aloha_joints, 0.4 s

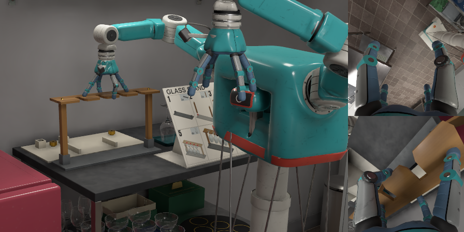R joints 62 105 -61 103 105 -88 92, 363 -533 243, -3 -1 -100, 23 -97 0, 73, tips 0 -44 123, 93 0 112, 0 43 123, -85 0 118. L joints 104 80 -70 84 -69 114 -58, 436 398 436, 0 0 -100, 0 -100 0, 126, tips 0 73 123, 73 0 123, 0 -73 123, -73 0 123. Torso joints 515. Base. Camera 1047 1418 656, -43 -87 -23, -90 43 3
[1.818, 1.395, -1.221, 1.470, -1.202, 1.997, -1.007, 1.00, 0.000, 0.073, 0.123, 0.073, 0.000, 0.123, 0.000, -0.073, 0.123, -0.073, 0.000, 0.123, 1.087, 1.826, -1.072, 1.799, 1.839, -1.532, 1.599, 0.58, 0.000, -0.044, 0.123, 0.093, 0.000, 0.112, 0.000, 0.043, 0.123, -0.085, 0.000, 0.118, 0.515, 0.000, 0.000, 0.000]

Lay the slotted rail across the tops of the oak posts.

[1.817, 1.397, -1.221, 1.472, -1.201, 1.996, -1.008, 1.00, 0.000, 0.073, 0.123, 0.073, 0.000, 0.123, 0.000, -0.073, 0.123, -0.073, 0.000, 0.123, 1.081, 1.841, -1.068, 1.857, 1.841, -1.514, 1.640, 0.46, 0.000, -0.014, 0.114, 0.089, 0.000, 0.115, 0.000, 0.000, 0.106, -0.082, 0.000, 0.119, 0.515, 0.000, 0.000, 0.000]
